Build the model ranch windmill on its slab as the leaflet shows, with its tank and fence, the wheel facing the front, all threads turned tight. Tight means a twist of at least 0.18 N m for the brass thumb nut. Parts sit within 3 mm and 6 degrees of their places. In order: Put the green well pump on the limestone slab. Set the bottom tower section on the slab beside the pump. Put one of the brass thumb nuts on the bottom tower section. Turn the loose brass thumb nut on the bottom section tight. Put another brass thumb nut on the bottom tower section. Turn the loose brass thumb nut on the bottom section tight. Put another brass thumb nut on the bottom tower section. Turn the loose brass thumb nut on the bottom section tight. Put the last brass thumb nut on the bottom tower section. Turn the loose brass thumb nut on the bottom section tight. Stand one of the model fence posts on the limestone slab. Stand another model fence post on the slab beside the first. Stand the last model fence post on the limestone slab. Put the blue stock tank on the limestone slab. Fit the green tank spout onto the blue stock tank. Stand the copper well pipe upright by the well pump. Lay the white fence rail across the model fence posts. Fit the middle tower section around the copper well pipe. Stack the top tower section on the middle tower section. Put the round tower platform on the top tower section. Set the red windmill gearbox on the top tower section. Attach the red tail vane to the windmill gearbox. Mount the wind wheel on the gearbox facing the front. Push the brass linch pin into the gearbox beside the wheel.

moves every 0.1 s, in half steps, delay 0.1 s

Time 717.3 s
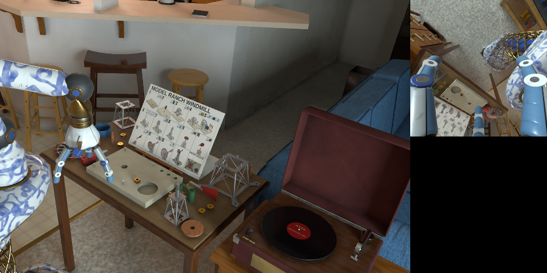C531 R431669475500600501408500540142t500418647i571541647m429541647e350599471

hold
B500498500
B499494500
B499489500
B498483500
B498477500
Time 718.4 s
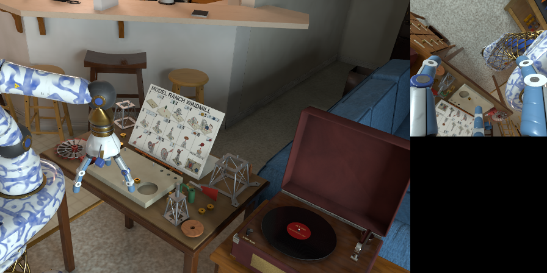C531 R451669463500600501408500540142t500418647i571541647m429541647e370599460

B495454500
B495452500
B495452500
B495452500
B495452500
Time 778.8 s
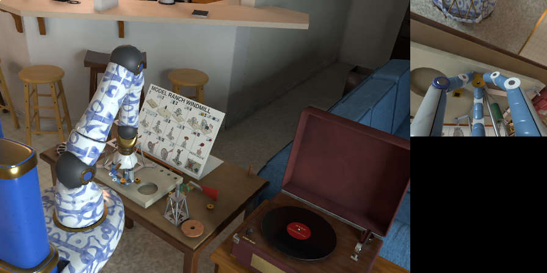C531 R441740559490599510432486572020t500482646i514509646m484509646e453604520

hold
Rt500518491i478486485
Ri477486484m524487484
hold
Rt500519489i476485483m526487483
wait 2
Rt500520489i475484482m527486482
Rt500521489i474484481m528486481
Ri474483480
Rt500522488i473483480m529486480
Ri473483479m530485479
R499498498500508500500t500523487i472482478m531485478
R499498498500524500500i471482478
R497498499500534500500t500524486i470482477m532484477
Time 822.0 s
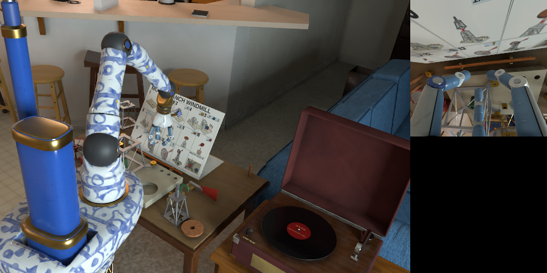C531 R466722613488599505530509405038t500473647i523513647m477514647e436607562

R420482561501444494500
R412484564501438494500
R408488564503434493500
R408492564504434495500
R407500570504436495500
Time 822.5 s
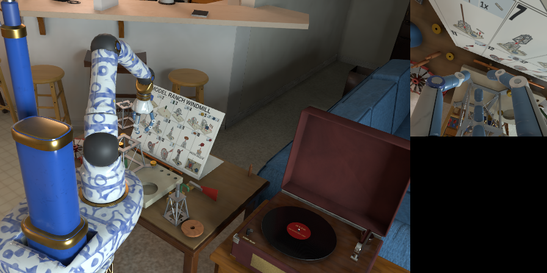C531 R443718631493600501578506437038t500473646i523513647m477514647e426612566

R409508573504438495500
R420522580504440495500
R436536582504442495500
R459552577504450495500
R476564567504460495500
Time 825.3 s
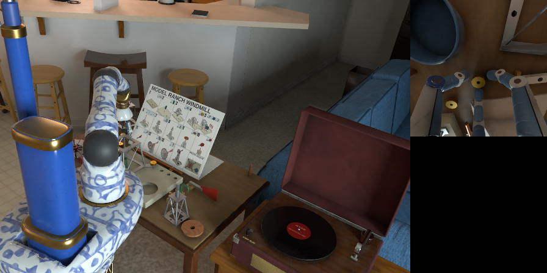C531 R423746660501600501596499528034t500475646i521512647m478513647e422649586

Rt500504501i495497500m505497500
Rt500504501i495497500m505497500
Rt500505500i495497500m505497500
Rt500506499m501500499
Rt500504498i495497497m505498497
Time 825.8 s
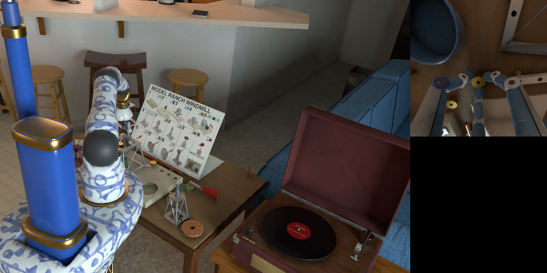C531 R423746660501600501596499528022t500480647i516509648m483510648e422649586

Rt500507497i490494494m510494495
Rt500510495i486492492m514492493
Rt500508496i489494494m511494495
hold
hold
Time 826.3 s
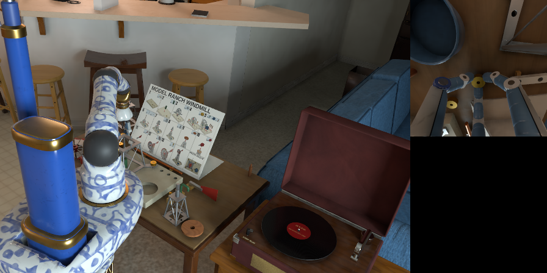C531 R423746660501600501596499528020t500482647i515509647m484509646e422649586

R499476498i489493494
R499452494500498500500
R501434478500492500500t500508497i488493494m511494495
R507430463500486500500m512494495
R516434443500480500500t500509496i487493493m513494494
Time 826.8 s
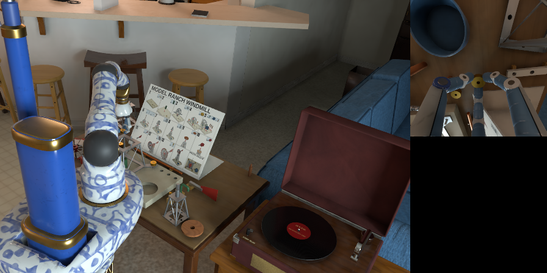C531 R423736657500600502595499531020t500481646i515508647m484509646e422636582

R524444424498476501500t500511495i486492492m514493493
R530460411497474499500i485492492
R531478406497472499500
R527496403497470499500
R521508409497470499500
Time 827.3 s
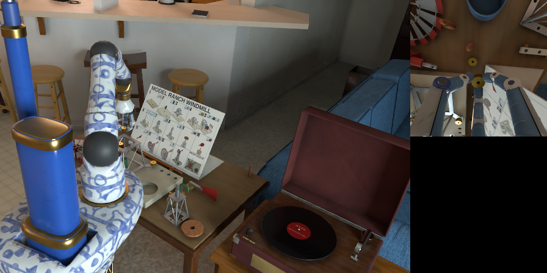C531 R429726635500600502585499552020t500482646i515509647m484509646e427613568

R516520424497472499500
R510528444497476499500
R506534468497486499500
R502530487
R501518497500498500500
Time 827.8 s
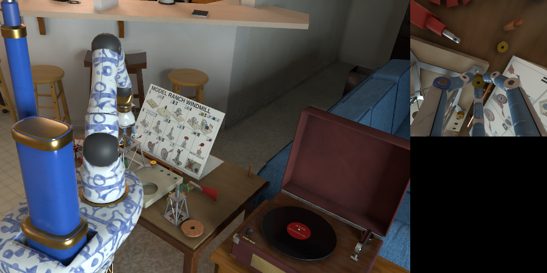C531 R432733620500600501573499568020t500482646i515509647m484509646e429611565

R500506500
hold
hold
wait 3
R500502500
R500506500
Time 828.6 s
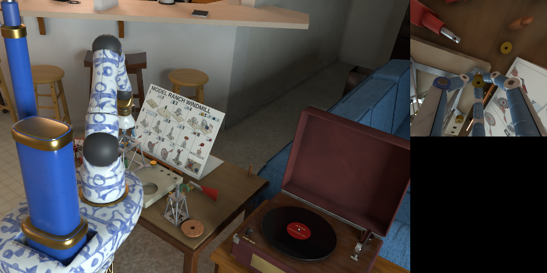C531 R432734620500600501573499569020t500482646i515509647m484509646e429611566

R500508500
hold
R502504499
R502504499
R500504500
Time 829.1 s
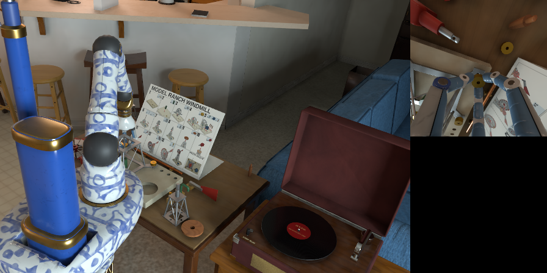C531 R432736620500600501573499569020t500482646i515509647m484509646e429612567

R500504500
R500504500
R500506500
R500508500m515493493
R500508500
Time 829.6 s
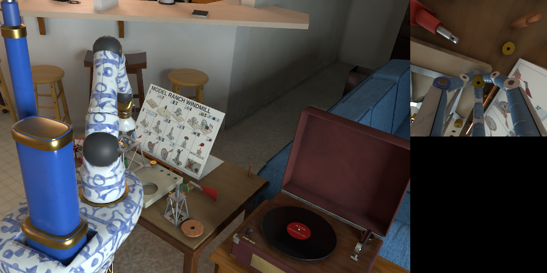C531 R432738620500600501573499569020t500482646i515509647m484509646e429613567

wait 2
Rt500508497i489494494m511495495
R500500500t500503499i496498498m504498498
Rt500499500i501500500m499500500
Rt500499500i501501500m499501500
Rt500498500i501501500m499501500
Rt500498500i502501500m498501500
Rt500494500i506504500m495503500
Rt500493500i508504500m493504500
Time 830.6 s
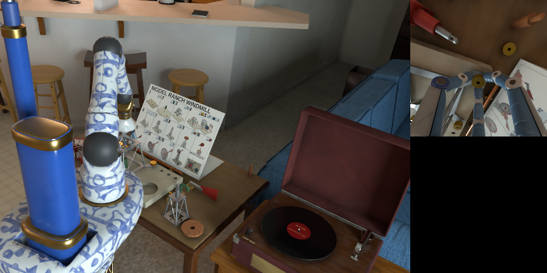C531 R432738620500600501573499569027t500477647i518510647m481511647e429613568

Ri506504500
Rm497502500
hold
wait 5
R504498500
R530496503
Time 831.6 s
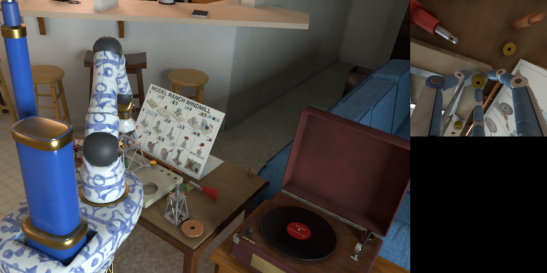C531 R432738620500600501573499569040t500472647i524514647m476514647e429613568

R547498508
R519500512
R477500516t500503499
R472498534500500500500
R482500547t500506499
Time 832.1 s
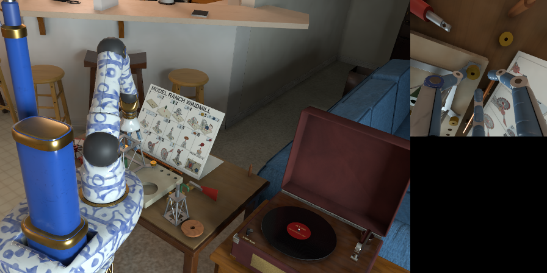C531 R435738622500600501572499569043t500468648i524514647m476514647e430615569

R474500526t500508498
R457500491t500509498
R469498465t500504499
R495498458t500499500
R489500462
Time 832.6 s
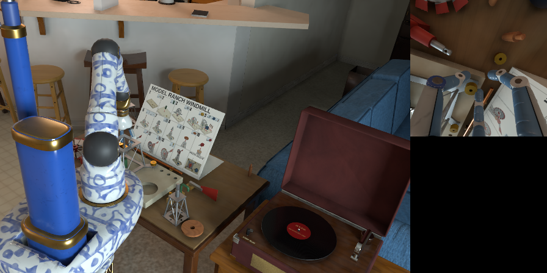C531 R429738623500600501572499569039t500475646i524514647m478519647e427614568

R470500471m499495499
R499500491t500499500
R546502509m506490497
R571500515m507492497
R564500512m502497499
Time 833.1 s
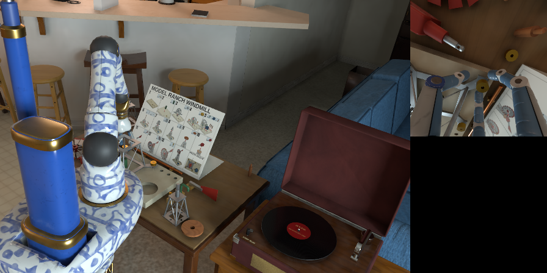C531 R433738619500600501572499569040t500473646i524514647m475514646e431613568

R519500512m500501501
R477500516
R472500534
R482500547t500505499
R474500526t500508499
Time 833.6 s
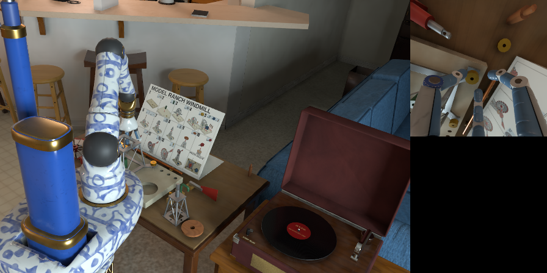C531 R434738625500600501572500569044t500466648i524514647m476513647e430617571

R457500491t500509498
R469498465t500504499
R494498457t500499500
R489500462
R473500472m500495500
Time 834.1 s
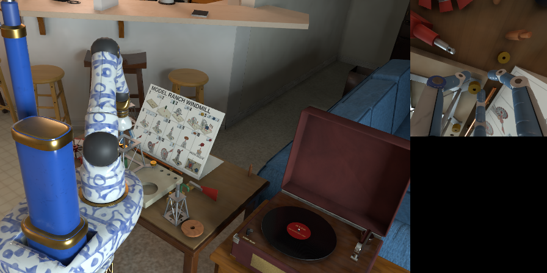C531 R429738621500600501572499569041t500474646i524514647m476520647e427613567

R501502490t500499500m503493498
R545502508t500499500m506490497
R569500516m506492497
R564500512m502497500
R521500511m500501501
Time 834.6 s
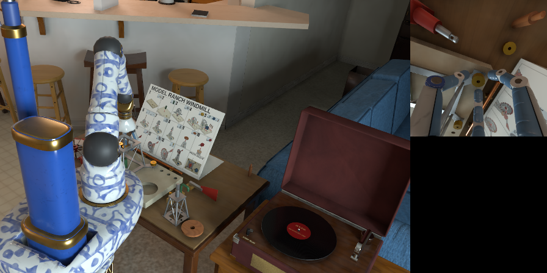C531 R436738620500600501572499569040t500471647i524514647m476512645e432614568

R477500516
R471500532t500504499
R482500547
R474500526t500508498m500501500
R457500491t500509498
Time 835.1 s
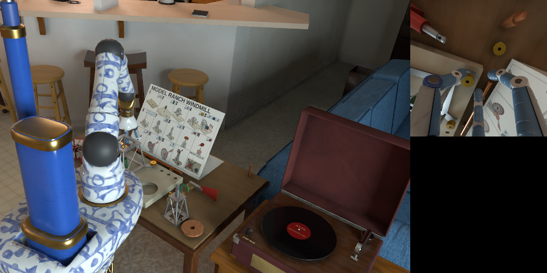C531 R433738627500600501572500569042t500468647i524514647m476513647e429617571

R469498465t500504499
R495498458t500499500
R489500462
R471500473t500498501m499496500
R501500490m502493499
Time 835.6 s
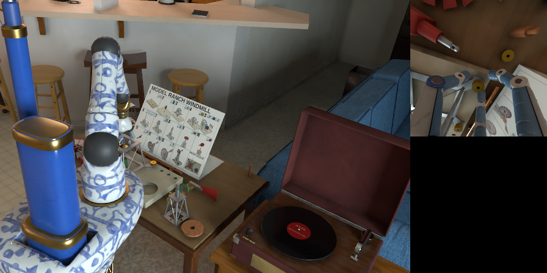C531 R427738619500600502572499569044t500473646i524514647m472522648e426613567

R539500506m507490498
R541500510m506491498
Rm502497499
Rm500501500
hold
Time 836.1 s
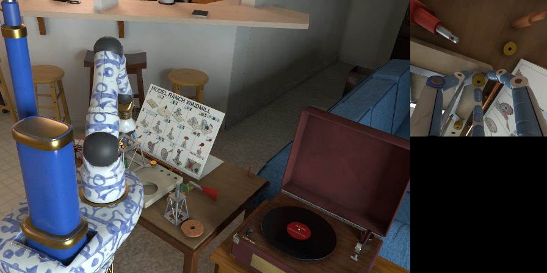C531 R432738619500600501572499569039t500472647i524514647m477512646e429613568

R506500501
R529500505
R547500508
R518500510
R477500516t500502499
